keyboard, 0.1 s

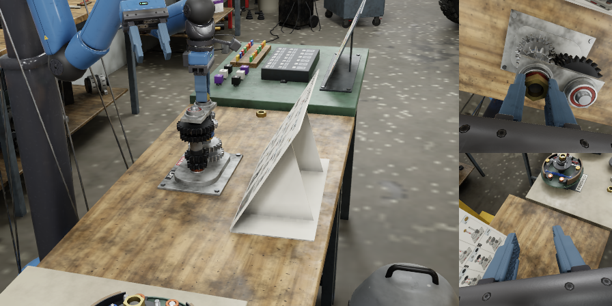R -165 333 1203, 25 68 -69, -94 0 -33, 48. L -80 521 1471, 0 100 0, -16 0 -99, 29. Base. Camera 734, -1 43 91, 100 2 0

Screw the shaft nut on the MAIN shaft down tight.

L> e12 x29
